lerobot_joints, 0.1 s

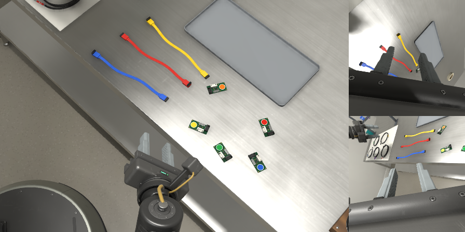R joints 57 29 -41 119 -70 -2 -66, 476 -14 1070, 8 87 -49, 79 -36 -50, 40. L joints 47 89 -44 139 -72 -28 34, 421 479 1000, 59 9 -80, 80 -22 56, 50. Torso joints 746. Camera 452 -386 1980, 7 43 -90, 99 -15 0
{"right_j1.pos": 57.4, "right_j2.pos": 29.5, "right_j3.pos": -40.7, "right_j4.pos": 118.6, "right_j5.pos": -69.6, "right_j6.pos": -2.0, "right_j7.pos": -66.3, "right_grip.pos": 36, "left_j1.pos": 47.4, "left_j2.pos": 88.7, "left_j3.pos": -44.1, "left_j4.pos": 139.1, "left_j5.pos": -72.0, "left_j6.pos": -28.5, "left_j7.pos": 33.8, "left_grip.pos": 45, "t1.pos": 746.5}

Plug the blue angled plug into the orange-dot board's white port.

{"right_j1.pos": 61.6, "right_j2.pos": 28.3, "right_j3.pos": -46.3, "right_j4.pos": 120.8, "right_j5.pos": -69.7, "right_j6.pos": -8.3, "right_j7.pos": -56.0, "right_grip.pos": 36, "left_j1.pos": 52.4, "left_j2.pos": 81.9, "left_j3.pos": -49.0, "left_j4.pos": 137.6, "left_j5.pos": -82.3, "left_j6.pos": -25.0, "left_j7.pos": 52.6, "left_grip.pos": 45, "t1.pos": 745.4}
